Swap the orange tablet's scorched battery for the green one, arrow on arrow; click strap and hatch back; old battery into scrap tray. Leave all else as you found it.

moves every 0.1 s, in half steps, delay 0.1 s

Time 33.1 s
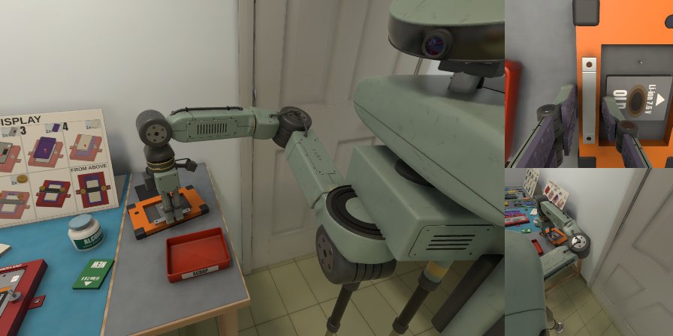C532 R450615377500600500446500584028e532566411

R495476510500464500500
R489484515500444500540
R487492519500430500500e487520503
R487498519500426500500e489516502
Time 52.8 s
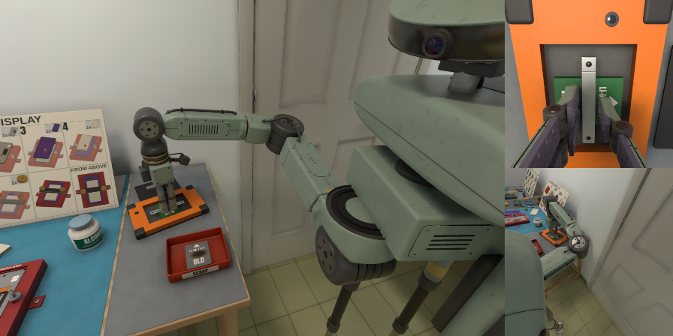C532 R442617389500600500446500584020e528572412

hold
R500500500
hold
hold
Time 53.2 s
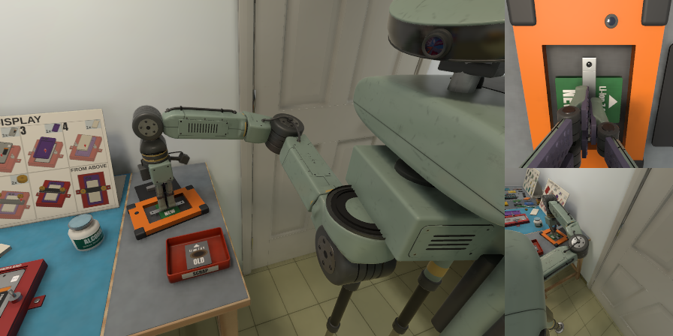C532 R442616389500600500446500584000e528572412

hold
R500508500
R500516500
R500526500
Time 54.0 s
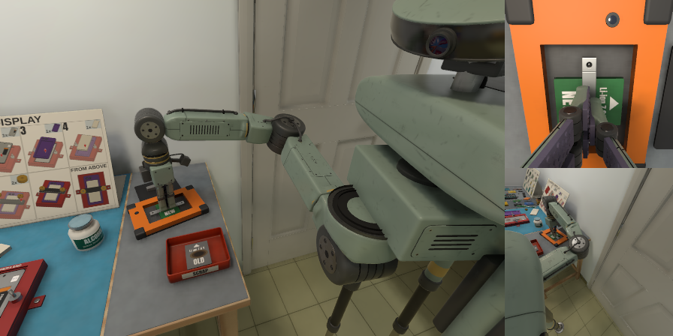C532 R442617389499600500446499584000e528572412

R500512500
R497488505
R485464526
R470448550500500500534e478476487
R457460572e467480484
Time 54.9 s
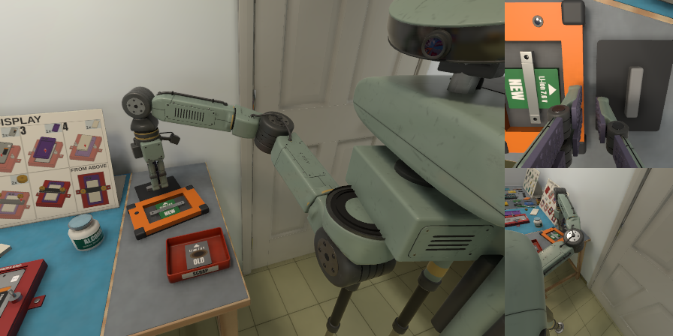C532 R431609407501600499446501584018e519569407

R473518545
R486512523
hold
hold
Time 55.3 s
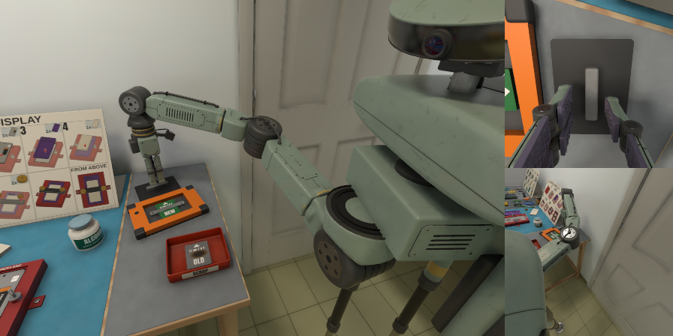C532 R426611417501600499446501584034e512571405

hold
R498516501
R498530501
R500534500
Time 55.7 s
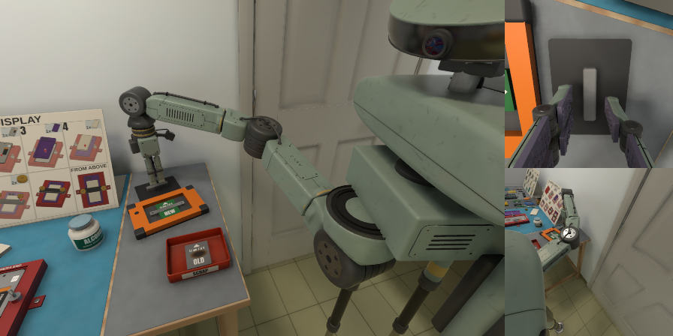C532 R425612417500600500446500584034e512572405

R500524500
R500518500
R500514500500500500473
R501508502
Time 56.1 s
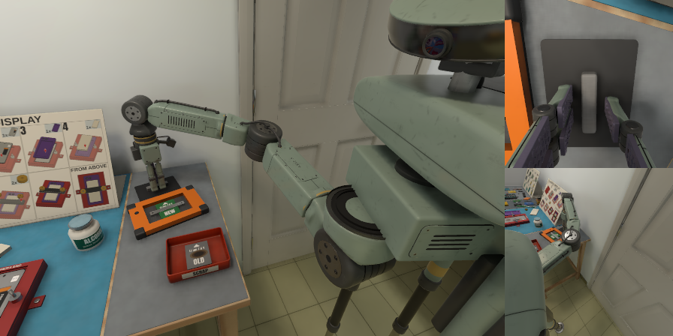C532 R425618417500600500446500584034e513575406

hold
R500502500
hold
hold
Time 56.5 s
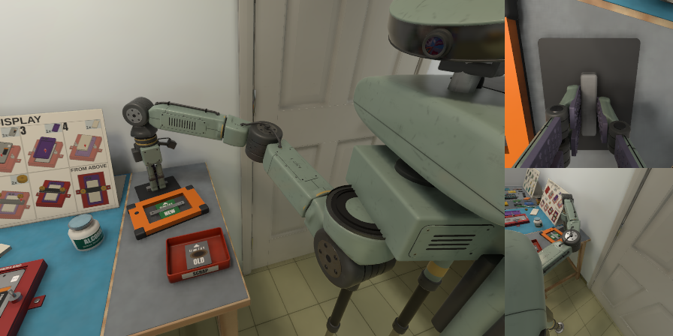C532 R425619417500600500447500584016e513575407

hold
hold
R499484498e499486496
R502464496e499474493
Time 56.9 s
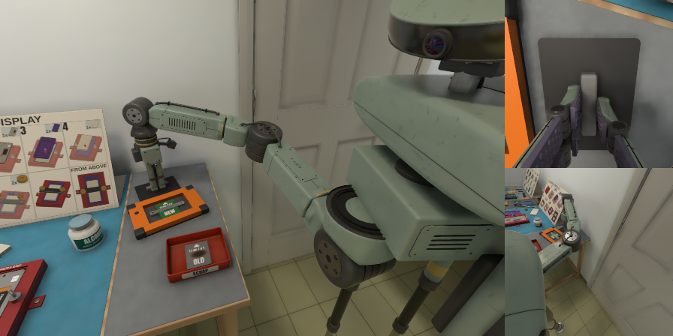C532 R425619417500600500447500584015e513575407

R516450473
R534452444
R548468421
R553488412e551486516
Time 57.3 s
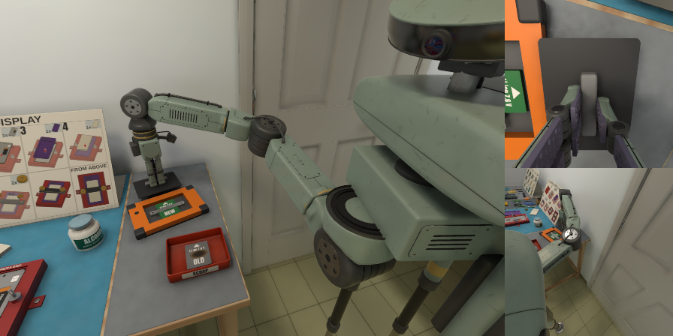C532 R427612414500600500447500584015e516570407

R553500412e547490515
R548504421e536496511
R535510440e525500507
R526514459e515504505
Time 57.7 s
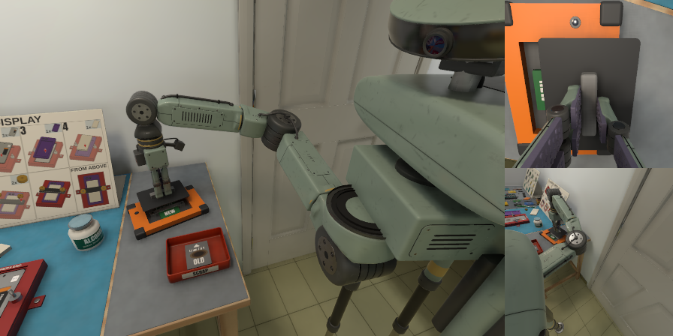C532 R439609394500600501446499584015e526568410

R511510480
hold
R500500500
hold
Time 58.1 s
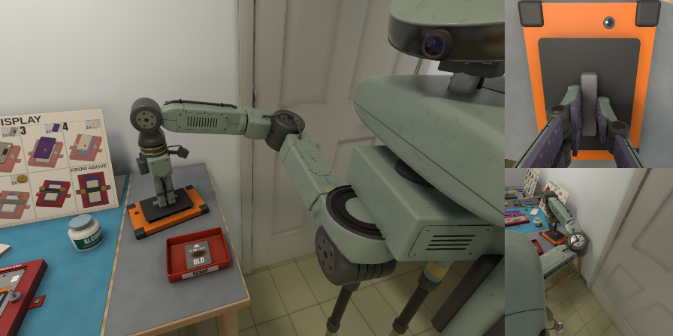C532 R442611388500600500447500584015e528569411

hold
R500508500
R501514502500498500500
R501516502
R500512500
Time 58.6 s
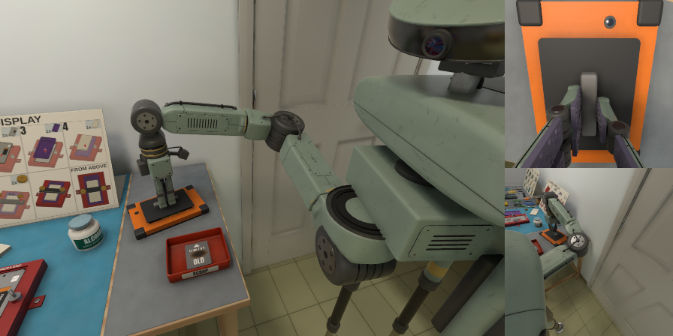C532 R443613389500600500446500584015e528570411

R500510500
R500512500
R500524500
R500534500
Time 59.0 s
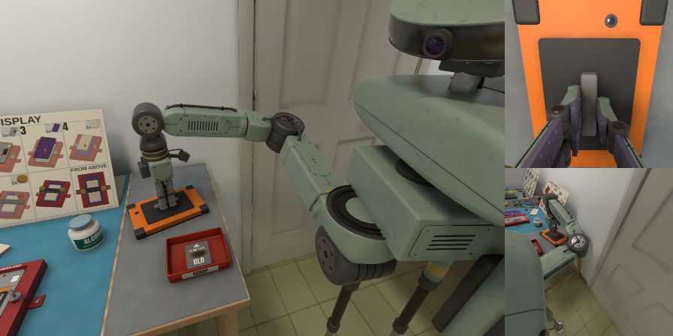C532 R443614389500600500446500584015e528571411

R500536500500500500500
R500532500
R500520500
R500510500
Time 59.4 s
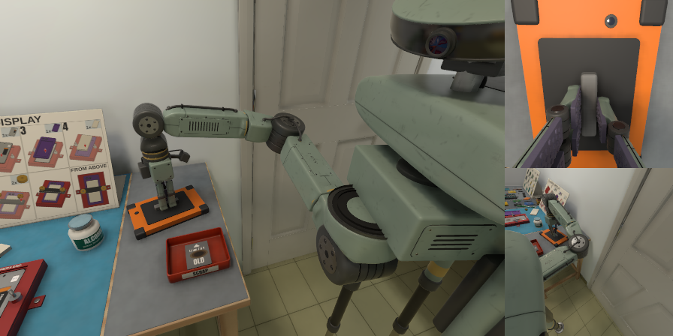C532 R443614389499600501446499584015e528571412

R500502500e502494499
R500498500
R500496500
hold
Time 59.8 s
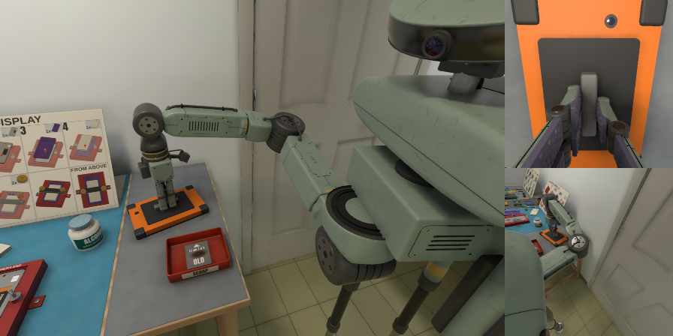C532 R443614389499600500446499584015e529570411

hold
R500496500499500498515
hold
hold
hold
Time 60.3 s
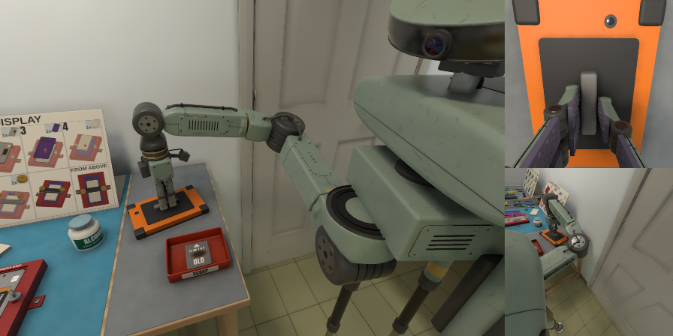C532 R443614389500600500446500584022e528570411

hold
hold
R500492500500500500540
R500474500
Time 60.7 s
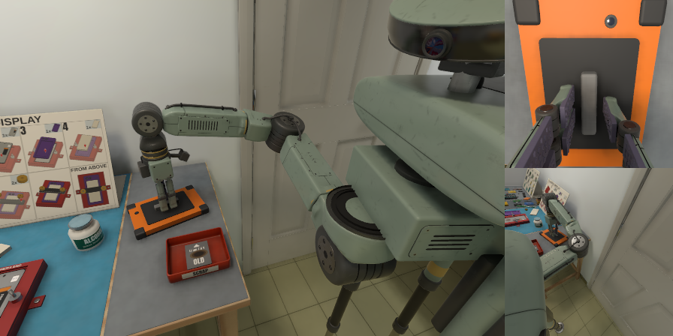C532 R442614389500600500446500584030e528570411

R506448498
R515424493e506460489
R525414486e512452487
R532414482e518454487
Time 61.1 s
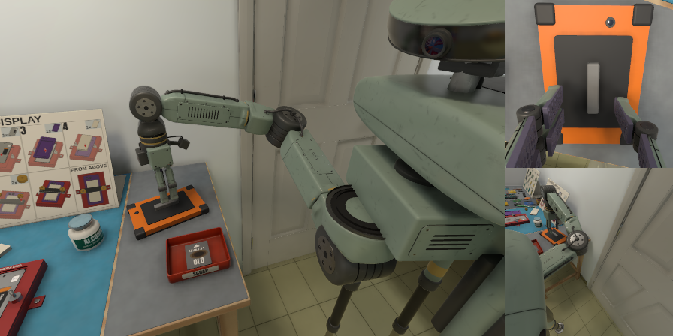C532 R445601388500600500446500584058e529566410

R532430482e518466490
R527444485e513472491
R518464490
R509484495
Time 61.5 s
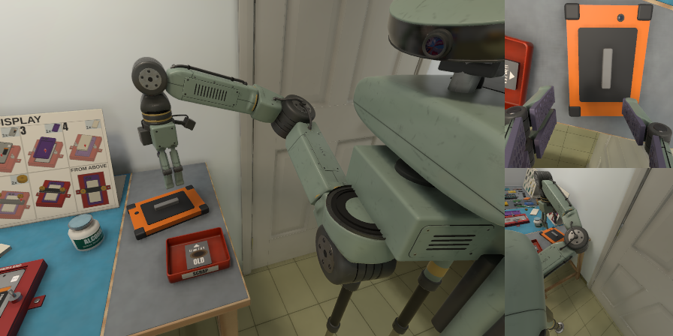C532 R451587384500600500446500584070e532558408

hold
hold
hold
hold
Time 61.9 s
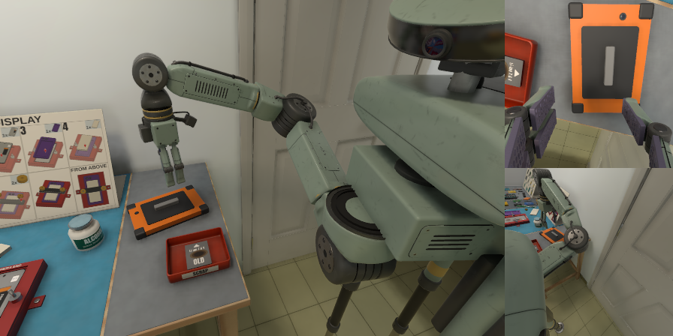C532 R451586384500600500446500584070e533557407

hold
hold
hold
hold
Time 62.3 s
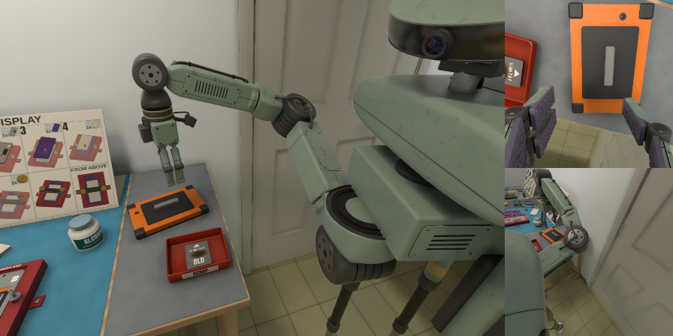C532 R451586384500600500446500584070e533557407

done
